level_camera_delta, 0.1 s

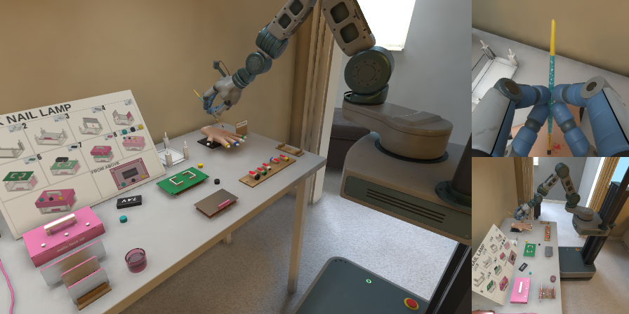R -108 306 996, -69 65 31, 71 53 46, 8, tips 0 -13 156, 15 0 156, 0 14 156, -14 0 156. Base. Camera 468, -1 46 89, 100 3 0

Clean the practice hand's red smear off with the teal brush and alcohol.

R507518526500504502492t499513493i480500488m495480488r519500489 B500500500
